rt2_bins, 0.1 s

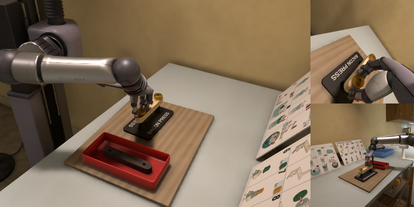R 471 -260 92, -1 -2 -100, 18 98 -2, 34, tips 13 16 104, 20 62 105, 5 63 105, -8 34 55. Base. Camera 682 -906 559, -21 81 -54, 96 26 3

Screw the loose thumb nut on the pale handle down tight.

0 128 128 128 129 128 159 146 128 128 128 128 128 128 128 128 128 128 128 128 128 128 128
